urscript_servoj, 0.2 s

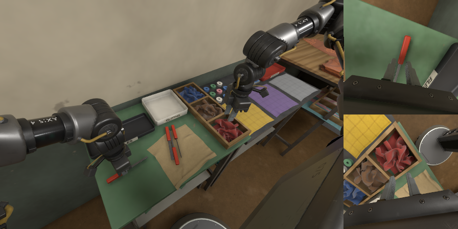R joints 122 45 -125 136 -67 7 116, 389 -301 142, 0 0 -100, -87 50 0, 29. L joints 101 19 -121 107 -61 3 87, 488 157 42, 0 0 -100, 100 3 0, 25. Torso joints 756. Base. Camera 198 175 615, 52 -43 -74, -60 -80 5
servoj([2.1218, 0.7824, -2.1812, 2.3767, -1.1628, 0.1278, 2.0217]) # right
rq_move(189) # right
servoj([1.7700, 0.3297, -2.1088, 1.8679, -1.0661, 0.0455, 1.5250]) # left
rq_move(197) # left
set_torso([0.756])
set_base([0.000, 0.000, 0.0000])

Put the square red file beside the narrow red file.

servoj([2.1214, 0.7825, -2.1813, 2.3752, -1.1628, 0.1281, 2.0202]) # right
servoj([1.7785, 0.3206, -2.0929, 1.8769, -1.0798, 0.0545, 1.5791]) # left
set_base([0.000, 0.000, 0.0001])
